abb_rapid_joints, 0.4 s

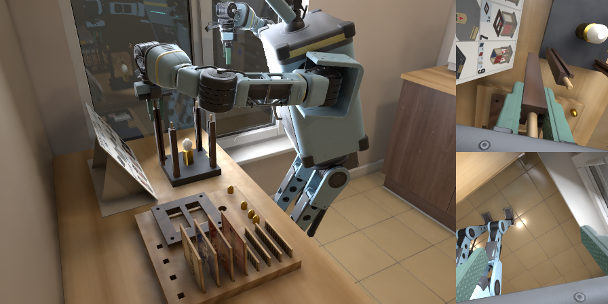R joints 110 93 -62 135 -67 111 -133, 259 -399 346, 0 0 -100, 0 -100 0, 110. L joints 113 22 -86 78 94 -98 -14, 547 115 290, 0 1 -100, -94 -34 0, 21. Torso joints 477. Base. Camera 405 1211 757, -8 -87 -49, -100 10 -1
T_ROB_R: MoveAbsJ [109.8,92.8,-62.1,135.2,-67.1,111.3,-133.2], vmax, fine, tool0;
T_ROB_R: g_MoveTo 110.0;
T_ROB_L: MoveAbsJ [113.3,22.0,-86.0,77.6,94.5,-98.1,-14.1], vmax, fine, tool0;
T_ROB_L: g_MoveTo 21.4;
Set_torso [476.6];
Set_base [0.0,0.0,0.0];

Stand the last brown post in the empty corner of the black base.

T_ROB_R: MoveAbsJ [110.1,92.8,-61.9,135.2,-66.8,111.5,-133.2], vmax, fine, tool0;
T_ROB_L: MoveAbsJ [112.6,4.0,-87.8,63.1,93.6,-95.2,-10.9], vmax, fine, tool0;
T_ROB_L: g_MoveTo 0.0;
Set_torso [475.7];
Set_base [-0.2,0.1,0.0];
